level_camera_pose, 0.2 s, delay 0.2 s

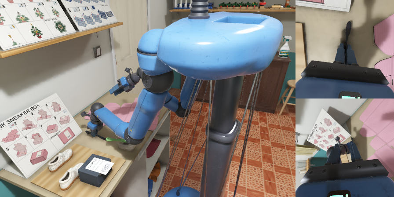R -221 524 1114, -82 57 9, 47 57 67, 32. L -368 789 1064, -28 94 21, 50 -5 86, 10. Base. Camera 807, -1 46 89, 100 3 0
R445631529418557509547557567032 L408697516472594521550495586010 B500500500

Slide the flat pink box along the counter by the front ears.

L408698516473594521550495586027
